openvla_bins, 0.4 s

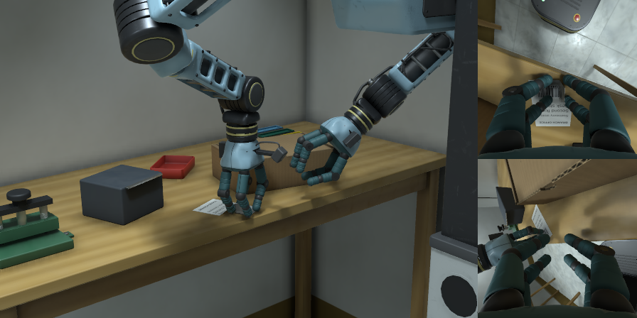R 133 24 1369, -73 68 1, 64 68 36, 20, tips 19 -18 131, 19 18 131, -19 18 131, -19 -18 131. L 10 90 1309, 3 96 28, -51 25 -82, 14, tips 19 15 131, 19 -15 131, -19 -15 131, -19 15 131. Base. Camera 1274, -2 -96 -28

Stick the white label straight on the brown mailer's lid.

128 128 128 128 128 128 46 128 128 128 128 128 128 128 128 128 128 128 128 124 127 130 128 128 128 33 128 128 128 128 128 128 128 128 128 128 128 128 128 128 128
